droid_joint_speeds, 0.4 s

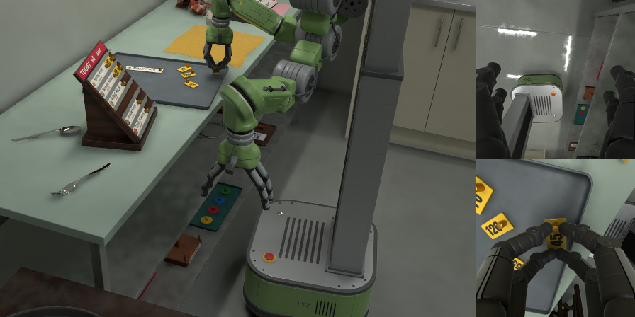R joints -5 -31 62 85 119 148 -69, 418 -170 49, 7 0 -100, -97 -24 -6, 6, tips 19 -10 147, 18 11 146, -18 6 146, -18 -6 146. L joints 75 -21 81 53 119 149 -140, 186 583 90, 0 0 -100, 100 -8 0, 126, tips 18 74 147, 18 -74 147, -18 -74 147, -18 74 147. Torso joints 648. Base. Camera -12 1671 927, 15 -82 -56, -98 -21 4

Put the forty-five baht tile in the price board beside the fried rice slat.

[-0.53, 0.32, -0.39, 0.42, 0.12, -0.41, 0.86, 1.00, 0.000, 0.000, 0.000, 0.000, 0.000, 0.000, 0.000, -0.004, -0.004, 0.000, 0.004, -0.004, 0.00, 0.00, 0.00, 0.00, 0.00, 0.00, 0.00, 0.00, 0.000, 0.000, 0.000, 0.000, 0.000, 0.000, 0.000, 0.000, 0.000, 0.000, 0.000, 0.000, 0.000, 0.000, 0.000, 0.000]
